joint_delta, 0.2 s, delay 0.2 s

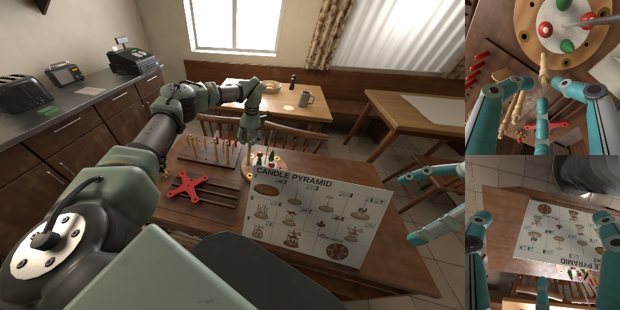R joints 105 45 -75 116 -120 138 114, 402 -206 391, 0 0 -100, 0 100 0, 142, tips 0 -82 147, 71 41 147, -71 41 147. L joints 93 34 -100 64 -116 101 -96, 621 290 200, 0 1 -100, -7 -100 -1, 30, tips 0 23 146, 20 -11 147, -20 -12 147. Torso joints 448. Base. Head 33 44. Camera 97 44 667, 60 39 -70, 54 -84 0

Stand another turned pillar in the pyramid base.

R500500500499500500499500 L532613485563505516465500t500500500i500500500m500500500 B500500500
